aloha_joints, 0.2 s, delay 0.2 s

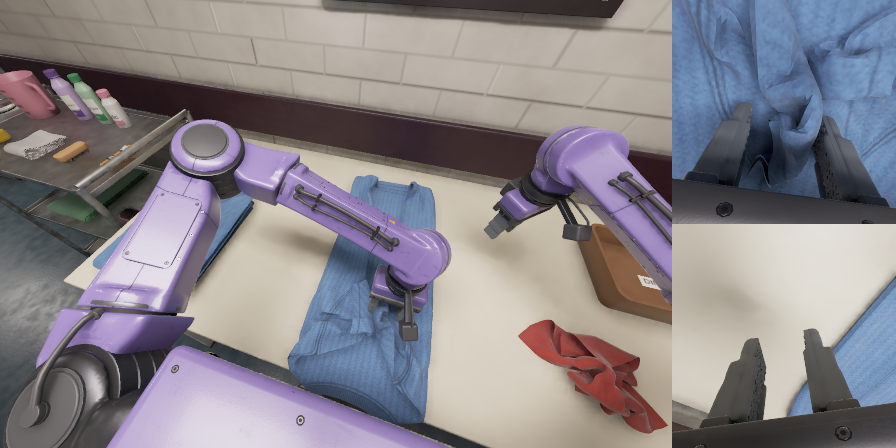R joints 78 49 118 101 -52 -132 56, 536 -228 137, 14 0 -99, -63 77 -9, 32. L joints 107 12 74 113 -47 -91 122, 325 -28 35, -7 7 -99, 1 100 7, 50. Torso joints 626. Base. Head 17 52. Camera 122 22 556, 59 18 -78, 29 -96 0
[1.860, 0.213, 1.294, 1.970, -0.828, -1.590, 2.134, 0.54, 1.364, 0.851, 2.057, 1.754, -0.911, -2.305, 0.978, 0.34, 0.626, 0.000, 0.000, 0.000, 0.299, 0.899]

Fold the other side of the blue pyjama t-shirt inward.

[1.864, 0.210, 1.294, 1.971, -0.830, -1.589, 2.137, 0.14, 1.364, 0.851, 2.057, 1.754, -0.911, -2.305, 0.977, 0.34, 0.626, 0.000, 0.000, 0.000, 0.299, 0.899]
